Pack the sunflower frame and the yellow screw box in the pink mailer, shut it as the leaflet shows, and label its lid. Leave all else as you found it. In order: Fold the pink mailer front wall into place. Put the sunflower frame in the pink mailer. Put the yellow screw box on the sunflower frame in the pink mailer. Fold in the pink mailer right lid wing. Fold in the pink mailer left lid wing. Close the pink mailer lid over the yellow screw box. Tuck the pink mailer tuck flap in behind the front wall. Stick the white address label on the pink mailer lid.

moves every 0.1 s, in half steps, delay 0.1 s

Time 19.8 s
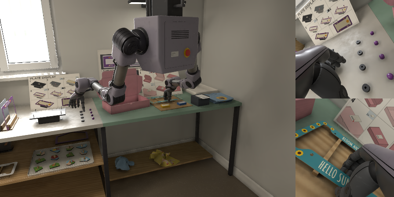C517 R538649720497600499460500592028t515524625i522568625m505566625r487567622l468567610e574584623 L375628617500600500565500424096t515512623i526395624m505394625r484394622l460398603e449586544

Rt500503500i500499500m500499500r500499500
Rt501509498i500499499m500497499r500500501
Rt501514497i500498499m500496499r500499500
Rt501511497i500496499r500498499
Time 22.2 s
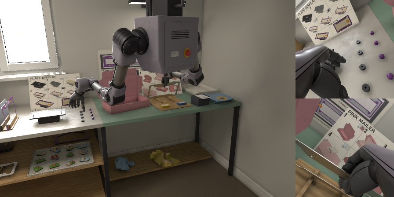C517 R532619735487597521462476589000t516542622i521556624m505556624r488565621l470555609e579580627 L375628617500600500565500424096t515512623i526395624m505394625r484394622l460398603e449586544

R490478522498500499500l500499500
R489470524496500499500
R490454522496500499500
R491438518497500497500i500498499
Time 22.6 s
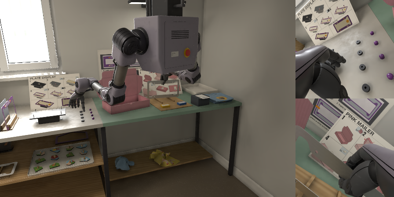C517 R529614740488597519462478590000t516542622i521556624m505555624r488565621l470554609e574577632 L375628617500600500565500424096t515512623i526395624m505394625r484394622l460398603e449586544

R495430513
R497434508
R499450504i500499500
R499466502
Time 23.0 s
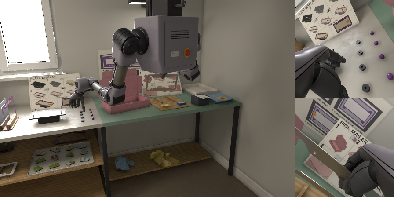C517 R529600742489598518462479590000t516542622i521555624m505555624r488565621l470554609e573573637 L375628617500600500565500424096t515512623i526395624m505394625r484394622l460398603e449586544

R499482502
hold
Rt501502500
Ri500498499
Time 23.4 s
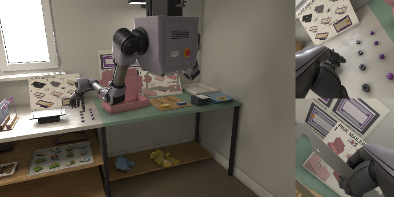C517 R528596742489598518462479590000t516542622i521556624m505555624r488565621l470554609e574572638 L375628617500600500565500424096t515512623i526395624m505394625r484394622l460398603e449586544

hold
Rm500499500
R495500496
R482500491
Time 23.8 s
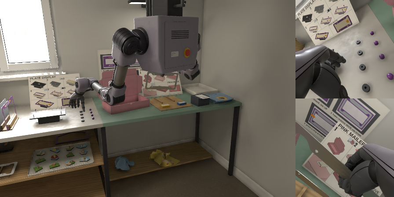C517 R528596742489598518462479590000t516542622i521555624m505555624r488565621l470554609e574572638 L375628617500600500565500424096t515512623i526395624m505394625r484394622l460398603e449586544

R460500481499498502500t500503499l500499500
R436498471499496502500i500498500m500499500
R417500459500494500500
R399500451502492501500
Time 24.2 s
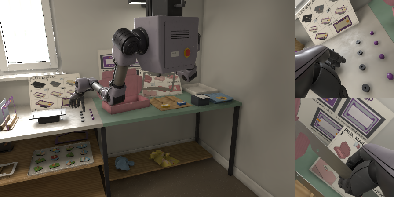C517 R518596737488598518460479589000t516542622i521556624m505555624r488565621l471553609e569575636 L375628617500600500565500424096t515512623i526395624m505394625r484394622l460398603e449586544

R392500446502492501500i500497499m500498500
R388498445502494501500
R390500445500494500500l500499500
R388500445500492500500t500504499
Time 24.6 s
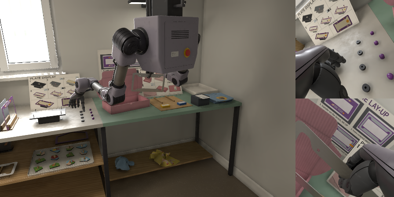C517 R494596726487597518456478587000t516542622i521555624m505554625r488565621l471553609e551581630 L375628617500600500565500424096t515512623i526395624m505394625r484394622l460398603e449586544

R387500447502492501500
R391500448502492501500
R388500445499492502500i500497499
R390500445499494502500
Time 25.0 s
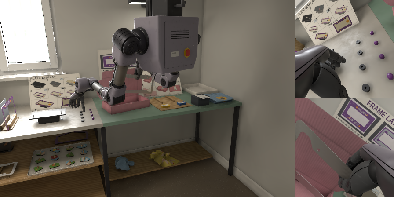C517 R470597714485597518450477584000t516542622i521555624m505554625r488565621l471552609e530583621 L375628617500600500565500424096t515512623i526395624m505394625r484394622l460398603e449586544

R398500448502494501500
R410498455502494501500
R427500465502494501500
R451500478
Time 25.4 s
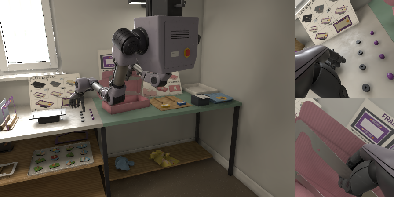C517 R448596703484597518447476581000t516542622i521555624m505554625r488565621l471552609e514579612 L375628617500600500565500424096t515512623i526395624m505394625r484394622l460398603e449586544

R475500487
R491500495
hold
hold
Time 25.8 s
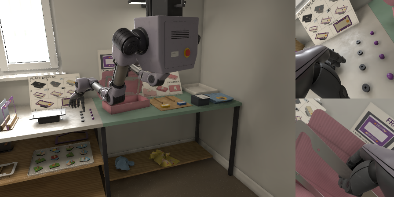C517 R443596701484597518446476581000t516542622i521555624m505554625r488565621l471552609e509577609 L375628617500600500565500424096t515512623i526395624m505394625r484394622l460398603e449586544

hold
R502506507500498500500m500498499
R503514514501496503500
R504528518503496503500
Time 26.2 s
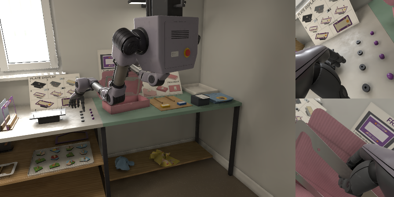C517 R443597702483597518445475580000t516542622i521555624m505554625r488565621l471552609e509577610 L375628617500600500565500424096t515512623i526395624m505394625r484394622l460398603e449586544

R504546518503496503500t501505498
R502562513504496501500
R500570506504496501500
R499570496501498503500
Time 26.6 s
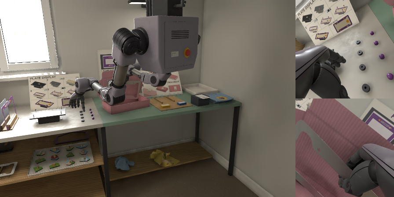C517 R444608705481596520443473578000t516543622i521555624m505554625r488565621l471552609e513579612 L375628617500600500565500424096t515512623i526395624m505394625r484394622l460398603e449586544

R501562485497500501500
R508548473488502498500
R516538461480504497500t500504499
R523534455470504494500
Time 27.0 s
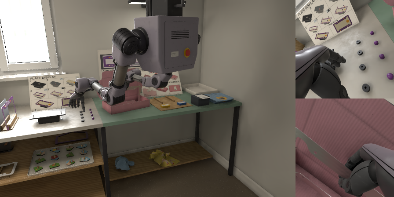C517 R445621701481597514444478580000t516543622i521555624m505553625r488565621l471552609e515581610 L375628617500600500565500424096t515512623i526395624m505394625r484394622l460398603e449586544

R523538453463502491500t500502500
R521542461464502489500t500499500i500501500m500501500
R519548466465502490500t500496501i500504501m500503501r500502500l499503500
R515550471470500489500t500495501i500505501m500505501r500503500l499504500
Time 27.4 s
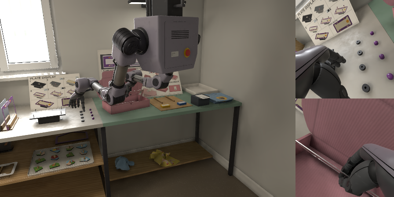C517 R450630691488599490445502583000t516544622i521554624m505553624r488565621l471552609e516582609 L375628617500600500565500424096t515512623i526395624m505394625r484394622l460398603e449586544

R516548474472498488500t500498500i500501500m500502500r500501500l500502500
R514542478477496487500t500499500m500501500l500501500
R514540479479496486500t500498500i500501500m500502500r500501500l500502500
R511536481481496489500t500493500i501506500m500506500r500505500l499506500
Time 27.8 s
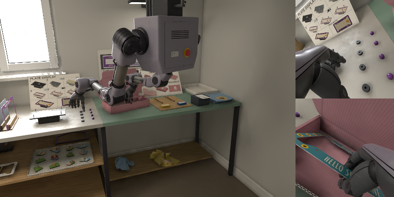C517 R454640684497595470445523580001t516540623i521557624m505556625r487567621l470555609e516580613 L375628617500600500565500424096t515512623i526395624m505394625r484394622l460398603e449586544

R507528486484496490500t500494501i500505501m500503500r500502500l499505500
R507522492488498491500t500493501i501506501m500505500r500505500l498507500
R504514495491498495500t499491501i501506500m500507500r499506501l498509500
R502506501t499489501i501509500m500510500r499510501l498510500
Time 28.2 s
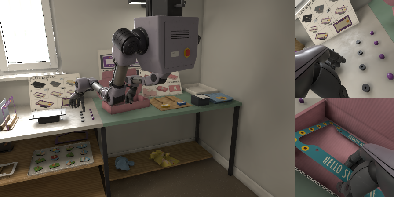C517 R456646681504591460445536576014t516533624i522563625m505561625r487571621l469562609e513576617 L375628617500600500565500424096t515512623i526395624m505394625r484394622l460398603e449586544

R501502504t499487501i501513500m500512501r499511500l498511500
R501500504t500489500i501513500m500510500r499510500l498509500
R499500504t500492500i501511499r500505500
R499502504t500494500i500502500m500503500r500501500
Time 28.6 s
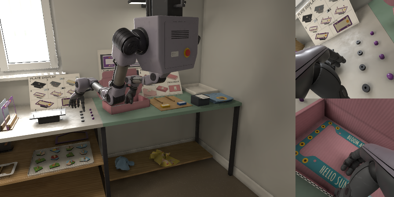C517 R456646681504591459445537575041t515520624i523578625m505575625r486584622l466575609e513575619 L375628617500600500565500424096t515512623i526395624m505394625r484394622l460398603e449586544

R501504504i500497500r500498500
R501506504t500496500r500497500
R501508503r500497500
R500508500t500501500
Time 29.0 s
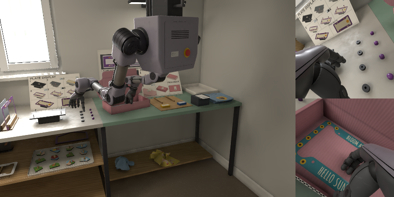C517 R455647683504591459445536575046t515515624i523577625m505577625r486582622l466576609e512573620 L375628617500600500565500424096t515512623i526395624m505394625r484394622l460398603e449586544

R503510499
hold
R504508495
hold
Rr500503501
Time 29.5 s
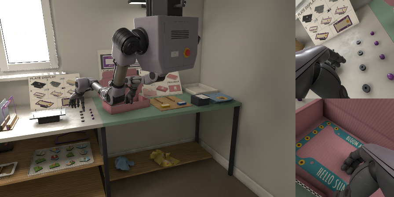C517 R455648683504591460444536575045t515517624i523576625m505577625r486579621l466576609e512572621 L375628617500600500565500424096t515512623i526395624m505394625r484394622l460398603e449586544

R504506495
R503498497r500504501
R503486499501502498500
R499462502507502498500r500503501
R496440505515502499500t500498500i500502500m500502500r500502500l499503500
R506428506523504500500t500495500i501506500m500506500r500504500l499505500
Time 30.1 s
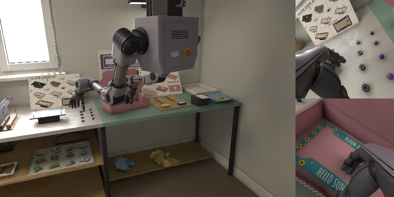C517 R455644683505592462445534576045t515517624i523576625m505577625r486582622l466576609e512575619 L375628617500600500565500424096t515512623i526395624m505394625r484394622l460398603e449586544

R526432505525508501500t500491500i501509500m500509500r499507499l499506501
R554444505525510503500t500491500i501509500m500509500r499507500l498508501
R577460504521510506500r500504500
R599480502512510507500l499504500
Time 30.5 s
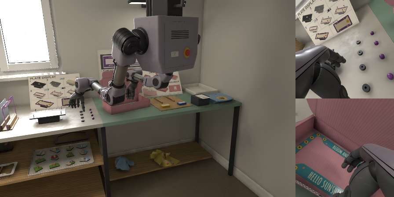C517 R461629685502598479450519584060t515509624i524585625m505585625r485589622l464584610e518583608 L375628617500600500565500424096t515512623i526395624m505394625r484394622l460398603e449586544

R613494500505510508500r500498500
R621498501502510511500r500497500
R625500501502510511500
R623500502502508511500
